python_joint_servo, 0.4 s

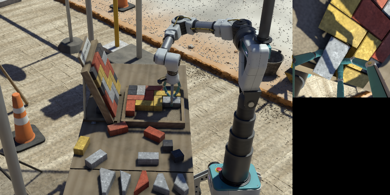R joints 79 41 -91 112 -105 98 -14, 404 -152 905, -3 -22 -97, -9 -97 22, 31, tips 0 -57 200, 5 0 197, -4 0 198. Torso joints 408. Base. Camera 646 1798 2288, -4 -82 -58, -100 5 0
arm.servo_j([1.373, 0.715, -1.589, 1.951, -1.826, 1.710, -0.237])
arm.gripper.move(0.031)
arm.move_thumb(0.000, -0.057, 0.200)
arm.move_index(0.005, 0.000, 0.197)
arm.move_middle(-0.004, 0.000, 0.198)
torso.move(0.408)
base.move(0.000, 0.000, 0.000)

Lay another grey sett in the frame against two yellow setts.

arm.servo_j([1.373, 0.719, -1.586, 1.954, -1.825, 1.707, -0.238])
arm.gripper.move(0.048)
arm.move_thumb(0.000, -0.072, 0.199)
arm.move_index(0.013, 0.004, 0.196)
arm.move_middle(-0.012, 0.004, 0.197)
